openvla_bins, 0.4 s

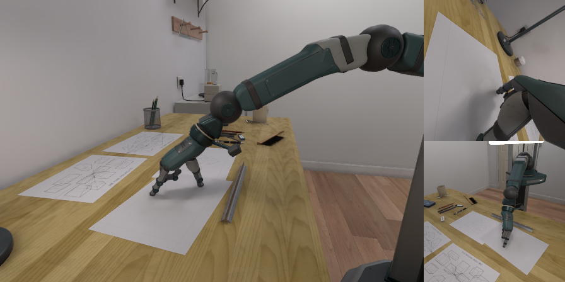R -89 118 642, -11 85 52, -92 11 -38, 76, tips 16 -16 122, 15 107 123, 6 43 74. Camera 309, -1 -96 -29

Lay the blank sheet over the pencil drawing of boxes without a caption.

129 128 129 145 106 131 160 129 130 128 128 128 128 128 128 128
